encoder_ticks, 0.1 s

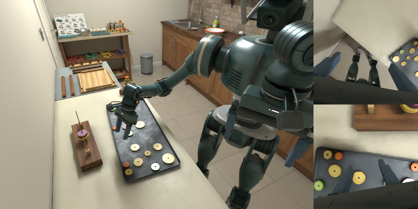R joints 1 42 11 114 -141 95 18, 426 -425 105, 37 -7 -93, -19 -98 0, 56. L joints 122 21 -100 80 -61 97 -122, 474 81 404, 0 0 -100, 0 -100 0, 110. Torso joints 494. Base. Camera 807 68 690, -65 -49 -57, -60 80 0
2062,2522,2172,3341,440,3129,2248,56,3439,2290,908,2959,1356,3154,661,110,494,0,0,2048

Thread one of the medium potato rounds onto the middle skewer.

1997,2482,2148,3418,389,3121,2297,56,3440,2290,908,2959,1356,3155,660,110,493,0,0,2048
